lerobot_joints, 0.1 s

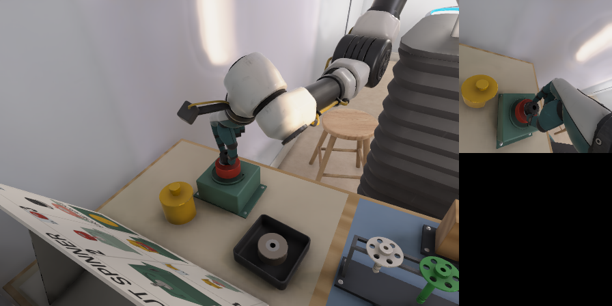R joints 43 1 57 -35 -111 104, 527 -342 119, 0 0 -100, -41 -91 0, 16, tips 14 25 124, 15 68 126, 7 45 63, -10 43 56, -22 41 51. Torso joints 398. Base. Camera 861 -9 486, -57 -55 -61, -65 76 -8
{"j1.pos": 42.6, "j2.pos": 0.9, "j3.pos": 56.7, "j4.pos": -35.4, "j5.pos": -111.2, "j6.pos": 104.3, "grip.pos": 17, "thumb_x.pos": 14.4, "thumb_y.pos": 25.2, "thumb_z.pos": 124.5, "index_x.pos": 15.1, "index_y.pos": 68.0, "index_z.pos": 126.3, "middle_x.pos": 6.8, "middle_y.pos": 45.1, "middle_z.pos": 63.0, "ring_x.pos": -10.1, "ring_y.pos": 43.2, "ring_z.pos": 55.9, "little_x.pos": -21.7, "little_y.pos": 41.4, "little_z.pos": 50.8, "t1.pos": 398.2, "forward.pos": 0.0, "left.pos": 0.0, "turn_left.pos": 0.0}

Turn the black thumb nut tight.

{"j1.pos": 34.1, "j2.pos": 0.8, "j3.pos": 71.3, "j4.pos": -37.1, "j5.pos": -101.7, "j6.pos": 80.9, "grip.pos": 26, "thumb_x.pos": 14.8, "thumb_y.pos": 18.6, "thumb_z.pos": 124.0, "index_x.pos": 15.6, "index_y.pos": 74.5, "index_z.pos": 125.3, "middle_x.pos": 6.8, "middle_y.pos": 44.6, "middle_z.pos": 66.5, "ring_x.pos": -10.1, "ring_y.pos": 42.7, "ring_z.pos": 57.9, "little_x.pos": -21.2, "little_y.pos": 39.9, "little_z.pos": 52.8, "t1.pos": 398.1, "forward.pos": -0.1, "left.pos": -0.2, "turn_left.pos": 0.0}
